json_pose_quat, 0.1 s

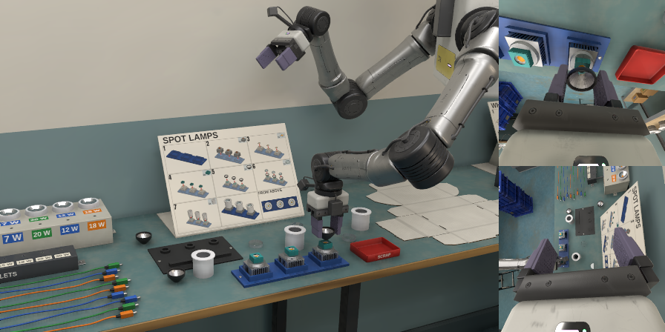R 555 7 493, 63 50 -60, 56 -82 -10, 94. L 394 224 93, 0 0 -100, -88 -47 0, 44. Base. Camera 478 1697 746, 8 -95 -31, -100 -8 1
{"right": {"position": [0.555, 0.007, 0.493], "rotation": [0.173, -0.862, -0.241, -0.412], "gripper": 0.094}, "left": {"position": [0.394, 0.224, 0.093], "rotation": [0.002, -0.859, 0.513, 0.002], "gripper": 0.044}, "base": [0.000, 0.000, 0.000]}

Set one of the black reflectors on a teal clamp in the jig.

{"left": {"position": [0.394, 0.224, 0.090], "gripper": 0.039}}
